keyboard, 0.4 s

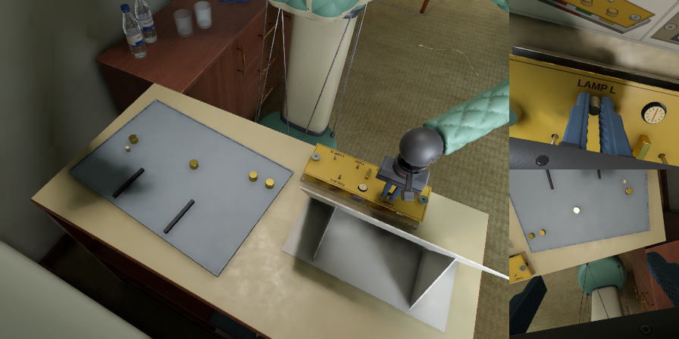R -221 296 664, 0 100 0, -85 0 53, 110. L 375 772 461, 1 100 0, -88 0 47, 12. Camera 1660, 1 82 58, 100 -1 0

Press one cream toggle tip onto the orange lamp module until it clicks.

R> s1 L> r8 s1 x12
